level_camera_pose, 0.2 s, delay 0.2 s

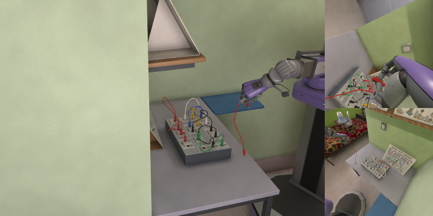R 370 744 1448, -14 86 48, -96 1 -30, 0, tips 16 38 104, 20 56 103, 7 32 70, -8 29 64, -17 31 56. Base. Camera 1928, 0 47 88, 100 0 0
R592686612486586548404501470000t500500500i500500500m500500500r500500500l500500500 B500500500

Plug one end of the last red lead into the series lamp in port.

R569688597481586547407500462000t504517486i503485488r500500499l501500501
